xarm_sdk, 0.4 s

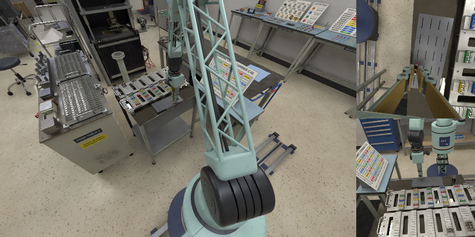R 733 -272 50, 0 0 -100, 100 1 0, 13. Camera 43 167 795, 53 -36 -77, -56 -83 0
arm.set_servo_cartesian([733.0, -272.3, 50.2, -179.8, -0.1, 90.3])
arm.set_gripper_position(61)

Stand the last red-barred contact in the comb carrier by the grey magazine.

arm.set_servo_cartesian([733.1, -272.3, 50.0, -179.9, -0.1, 90.3])
arm.set_gripper_position(0)
